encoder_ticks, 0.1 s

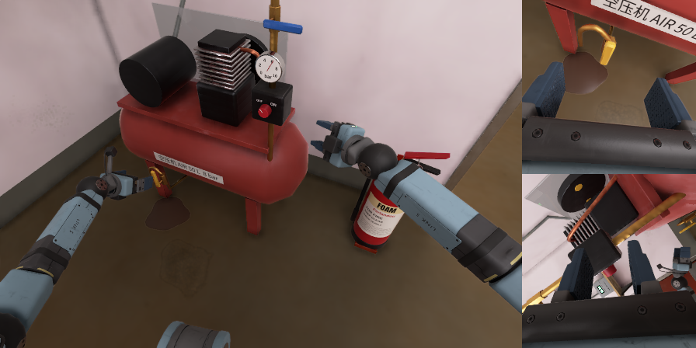R joints 45 18 -59 80 -141 18 120, 730 21 627, 66 71 -25, -45 10 -89, 42. L joints 9 26 8 66 -124 33 -37, 638 587 385, 80 -5 -60, -3 -100 4, 94. Torso joints 22. Camera 144 21 1092, 65 18 -74, 26 -96 0
2559,2248,1376,2963,442,2258,3418,42,2149,2347,2136,2804,633,2426,1632,94,22

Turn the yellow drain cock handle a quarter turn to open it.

done
